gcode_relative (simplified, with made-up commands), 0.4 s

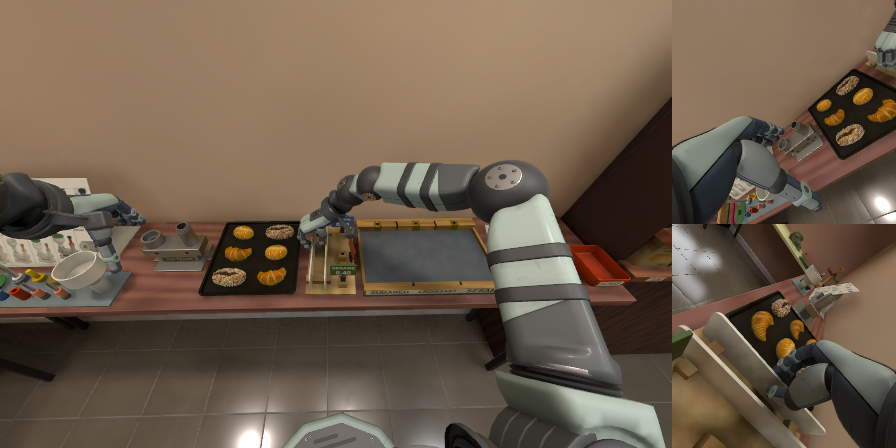R 565 -56 64, 1 0 -100, 23 97 1, 13, tips 13 26 105, 20 52 105, 5 52 105, -8 34 55. L 458 251 280, 0 1 -100, -100 0 0, 81, tips 13 10 103, 18 -89 104, 3 -89 105, -11 -90 102. Base. Camera 133 -18 581, 68 -16 -71, -23 -97 0

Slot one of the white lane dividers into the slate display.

T1 G91 G1 X0.0 Y0.0 Z0.0 A0.0 B0.0 C0.0 S0.0
T1 M100 (thumb) 0.1 5.8 0.1
T1 M100 (index) 0.1 -7.0 0.2
T1 M100 (middle) 0.0 -5.9 0.1
